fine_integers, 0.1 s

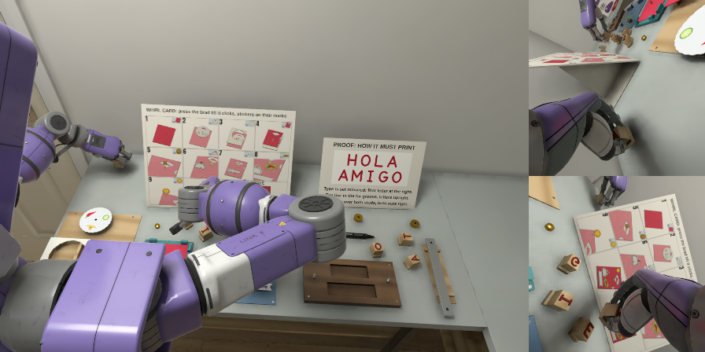R 478 -258 89, 21 -50 -84, 92 39 0, 21, tips 16 28 124, 24 65 125, 7 64 125, -10 43 56. L 669 100 44, 44 -3 -90, 7 100 0, 20, tips 15 -31 124, 24 -66 125, 6 -66 125, -10 -40 61. Base. Camera -134 -351 894, 67 -1 -74, 3 -100 5
47781,-25791,8867,14487,21987,-4294,2115,1594,2830,12410,2365,6488,12501,670,6403,12471,-1007,4313,5599,66898,10013,4354,973,26811,-186,2036,1529,-3093,12357,2398,-6622,12526,602,-6637,12461,-993,-4032,6079,0,0,0

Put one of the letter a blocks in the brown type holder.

47759,-25783,8883,14487,21985,-4293,565,1740,4329,12006,2266,5772,12309,628,5711,12191,-1006,4321,5602,65224,9799,6599,-762,26859,261,576,1728,-5040,11708,2196,-5420,12175,539,-5503,12024,-993,-4132,5781,7,11,1
